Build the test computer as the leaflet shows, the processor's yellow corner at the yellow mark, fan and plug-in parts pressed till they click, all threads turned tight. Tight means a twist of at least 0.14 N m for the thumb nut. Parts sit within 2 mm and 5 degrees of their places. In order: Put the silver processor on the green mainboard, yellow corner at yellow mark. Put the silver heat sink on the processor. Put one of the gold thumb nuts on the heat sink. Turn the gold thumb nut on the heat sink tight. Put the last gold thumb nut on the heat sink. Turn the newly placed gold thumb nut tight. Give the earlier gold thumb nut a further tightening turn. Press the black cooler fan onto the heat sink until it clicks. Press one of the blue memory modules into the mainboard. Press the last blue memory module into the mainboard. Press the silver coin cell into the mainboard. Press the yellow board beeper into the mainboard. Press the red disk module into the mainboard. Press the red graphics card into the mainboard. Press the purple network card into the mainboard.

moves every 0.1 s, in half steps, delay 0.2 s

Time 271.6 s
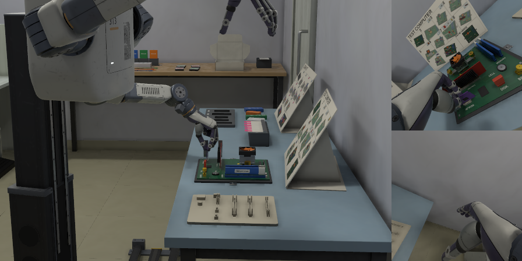C513 R532522614500600500596500472096t515488623i521606624m504606625r487607622l472604602e490487540 L510638785505600505400505502000t514459624i521449625m506448625r490457556l478458551e417576742

L500502500t501504500i505496500m500496500
Lt501506499i503489500m500493499r500501502l500501501
Lt500506500i499489500m500493500r500503503l500501504
Lt500503500i498495499m500496500r500502506l500501503
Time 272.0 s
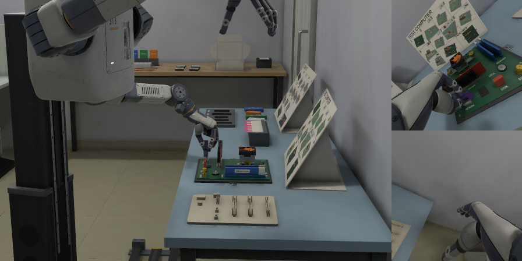C513 R531522614500600500596500472096t515488623i521606624m504606625r487607622l472604602e490487540 L510638785505600505400505502001t515462624i528447625m506446625r490457556l478458551e417576742

Li496500500r500501504l501501505
Li497502500r500500503l501501504
L500496500r500500502l501501504
L500476500t499500500r500500502
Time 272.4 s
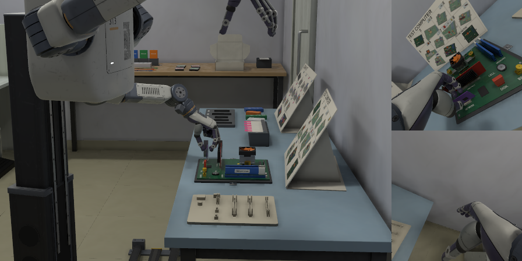C513 R531522614500600500596500472096t515488623i521606624m504606625r487607622l472604602e490487540 L510639785505600505400505502013t516467624i526439625m506440625r490460561l478460555e417576742

L498450498t499507500i499493500m500493500r500500502
L494422497t500516500i499484500m500483500r500500502l500500501
L483406492r500500502
L461406481t500510500i500490500e459486479
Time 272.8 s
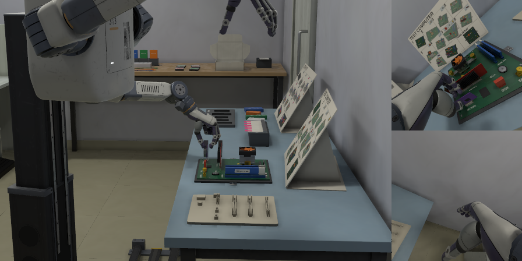C513 R532522614500600500596500472096t515488623i521606624m504606625r487607622l472604602e490487540 L510634785505600505400505502015t515468624i524438625m506439625r490460564l479461559e416574743

L439416470e455508452
L431434465e455518437
L433446467e462516441
L446462473e477518449
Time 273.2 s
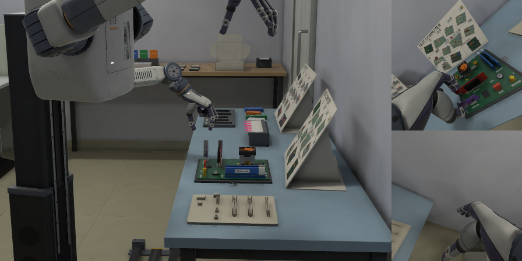C513 R532522614500600500596500472096t515488623i521606624m504606625r487607622l472604602e490487540 L503617782505600505400505502044t515483624i524423625m507423625r490460566l479461560e408571739

L463476481e485514464
L481490491
hold
hold
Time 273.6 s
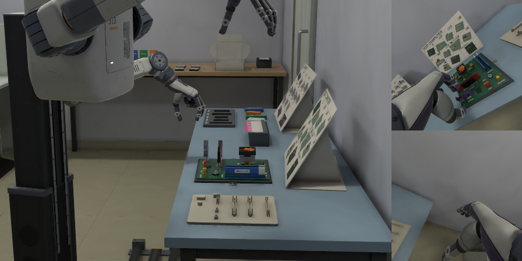C513 R531522614500600500596500472096t515488623i521606624m504606625r487607622l472604602e490487540 L493608777506600505400505502045t515483624i524423625m507423625r490460566l479461560e402574729

hold
hold
hold
hold
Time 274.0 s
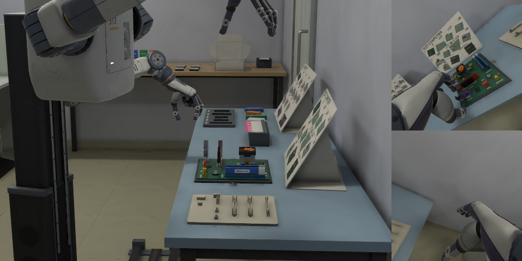C513 R531522614500600500596500472096t515488623i521606624m504606625r487607622l472604602e490487540 L492608776505600505400505502045t515483624i524423625m507423625r490460566l479461560e402574729

hold
hold
hold
hold
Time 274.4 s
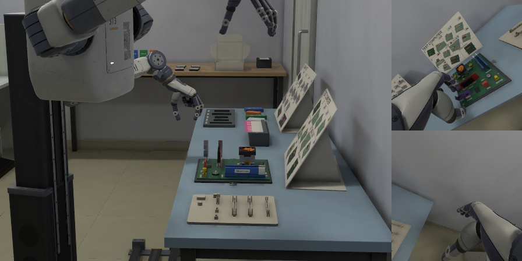C513 R531522614500600500596500472096t515488623i521606624m504606625r487607622l472604602e490487540 L492608776505600505400505502045t515483624i524423625m507423625r490460566l479461560e402574729

hold
hold
hold
hold
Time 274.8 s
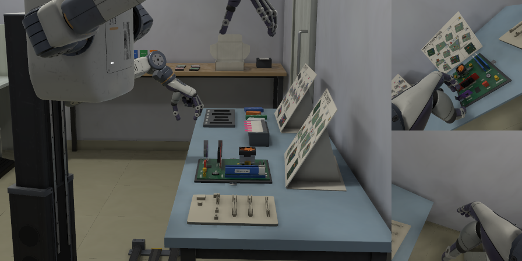C513 R531522614500600500596500472096t515488623i521606624m504606625r487607622l472604602e490487540 L492608776505600505400505502045t515483624i524423625m507423625r490460566l479461560e402574729

done
